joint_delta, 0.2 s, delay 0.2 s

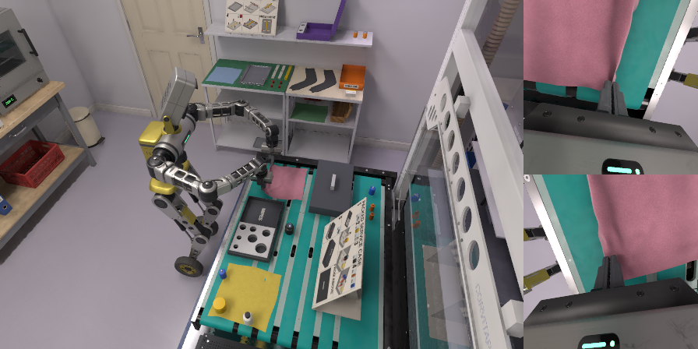R joints 86 21 -89 75 -87 78 -35, 524 -47 33, 1 21 -98, 100 -4 1, 2. L joints 82 32 -83 76 -89 83 -49, 532 135 32, 0 -20 -98, -100 4 0, 2. Torso joints 412. Base. Camera 826 -1231 1370, -18 68 -71, 98 21 -4

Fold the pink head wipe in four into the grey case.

R484528488578478478550530 L479537495575490481536530 B500500500
